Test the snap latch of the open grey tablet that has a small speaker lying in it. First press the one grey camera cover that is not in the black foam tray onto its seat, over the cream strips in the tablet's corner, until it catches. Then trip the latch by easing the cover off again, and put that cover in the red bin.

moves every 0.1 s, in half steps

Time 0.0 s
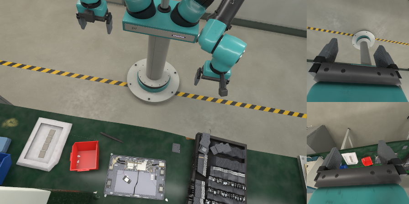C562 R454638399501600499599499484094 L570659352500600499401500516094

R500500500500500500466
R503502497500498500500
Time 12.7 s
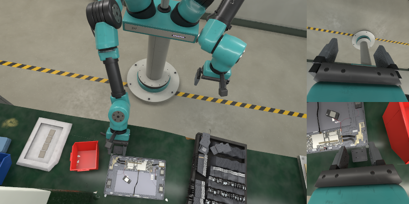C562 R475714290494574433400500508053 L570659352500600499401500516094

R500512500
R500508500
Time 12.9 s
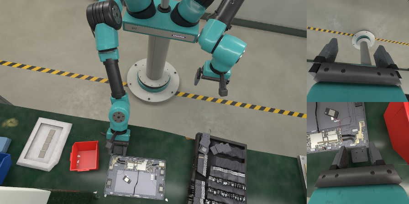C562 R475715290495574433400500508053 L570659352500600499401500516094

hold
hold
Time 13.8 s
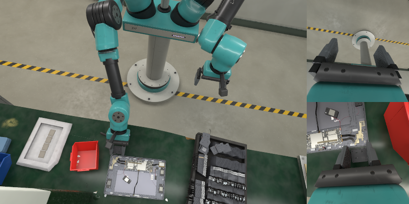C562 R475715290495574433400500508041 L570659352500600499401500516094

R499480492
R496472477
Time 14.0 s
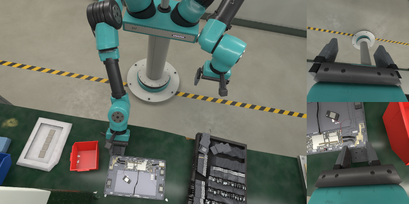C562 R475713289494574433400500508041 L570659352500600499401500516094

R494476463
R496488456
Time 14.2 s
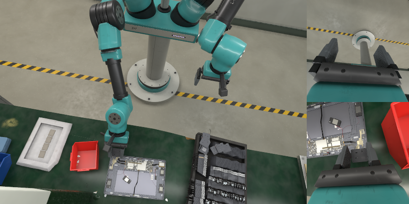C562 R474711286495574433400500508041 L570659352500600499401500516094

R496500456
R500508471
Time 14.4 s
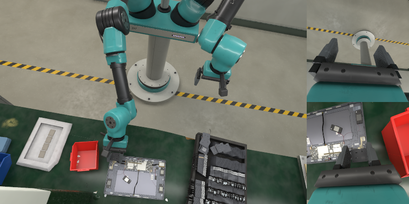C562 R474711281495574433400500508041 L570659352500600499401500516094

R500510485
hold
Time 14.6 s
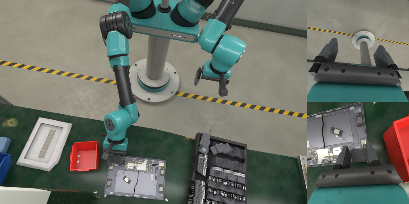C562 R474712279495574433400500508041 L570659352500600499401500516094

R501502497
hold
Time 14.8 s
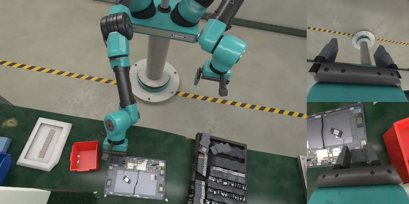C562 R474712279494574433400500508041 L570659352500600499401500516094

hold
R497502499
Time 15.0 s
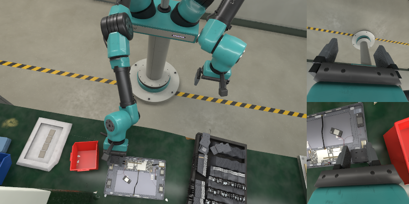C562 R474712279494574433400500508041 L570659352500600499401500516094

R497506497
R499508498
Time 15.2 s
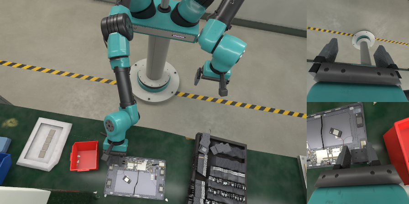C562 R473713278494574433400500508041 L570659352500600499401500516094

R500508500
R500506500
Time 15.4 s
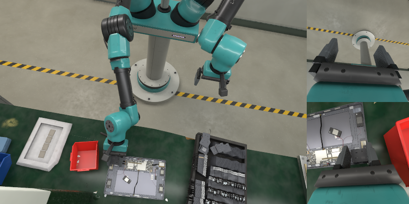C562 R473713278494574433400500508041 L570659352500600499401500516094

R499506498
hold
